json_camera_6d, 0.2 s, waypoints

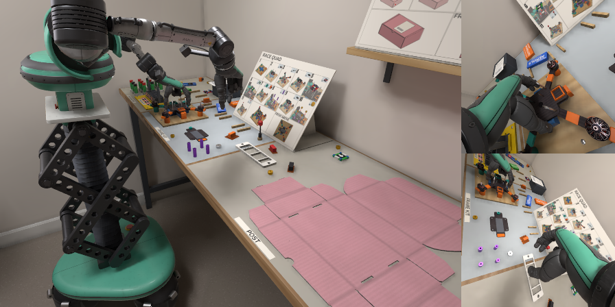R -19 -165 968, 2 88 47, 20 -47 86, 44, tips 15 17 124, 23 76 126, 6 76 125, -10 40 66, -21 39 60. L -237 -218 1357, 2 86 51, -88 26 -40, 88, tips 15 5 124, 24 -98 125, 7 -98 125, -10 -40 65, -22 -40 58. Base. Camera 494, -1 -88 -47
{"right": {"position": [-0.019, -0.165, 0.968], "rotation": [-0.979, -0.082, 0.184, 0.201, -0.467, 0.861], "gripper": 0.044, "thumb": [0.015, 0.017, 0.124], "index": [0.023, 0.076, 0.126], "middle": [0.006, 0.076, 0.125], "ring": [-0.010, 0.040, 0.066], "little": [-0.021, 0.039, 0.060]}, "left": {"position": [-0.237, -0.218, 1.357], "rotation": [0.472, 0.443, -0.762, -0.881, 0.255, -0.398], "gripper": 0.088, "thumb": [0.015, 0.005, 0.124], "index": [0.024, -0.098, 0.125], "middle": [0.007, -0.098, 0.125], "ring": [-0.010, -0.040, 0.065], "little": [-0.022, -0.040, 0.058]}, "base": [0.000, 0.000, 0.000]}

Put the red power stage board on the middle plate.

{"right": {"position": [-0.019, -0.165, 0.968], "rotation": [-0.978, -0.085, 0.189, 0.207, -0.464, 0.861], "gripper": 0.044, "thumb": [0.015, 0.017, 0.124], "index": [0.023, 0.076, 0.126], "middle": [0.006, 0.076, 0.125], "ring": [-0.010, 0.040, 0.066], "little": [-0.021, 0.039, 0.060]}, "left": {"position": [-0.236, -0.221, 1.355], "rotation": [0.480, 0.441, -0.759, -0.877, 0.258, -0.405], "gripper": 0.089, "thumb": [0.015, 0.005, 0.124], "index": [0.024, -0.098, 0.125], "middle": [0.007, -0.098, 0.125], "ring": [-0.010, -0.040, 0.066], "little": [-0.021, -0.040, 0.059]}, "base": [0.000, 0.000, 0.000]}
